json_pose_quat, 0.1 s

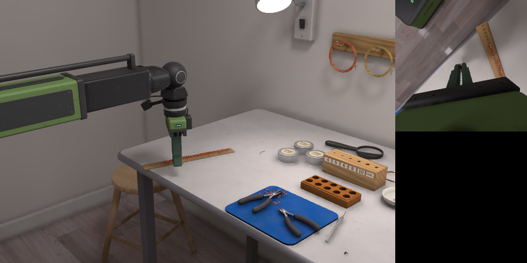R 735 -14 51, 0 -1 -100, 51 86 -1, 8. Camera -17 -1006 616, 60 72 -36, 76 -65 -2
{"arm": {"position": [0.735, -0.014, 0.051], "rotation": [0.003, 0.264, 0.964, -0.004], "gripper": 0.008}}

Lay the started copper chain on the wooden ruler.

{"arm": {"position": [0.724, 0.058, 0.051], "rotation": [0.000, 0.179, 0.984, 0.000], "gripper": 0.005}}
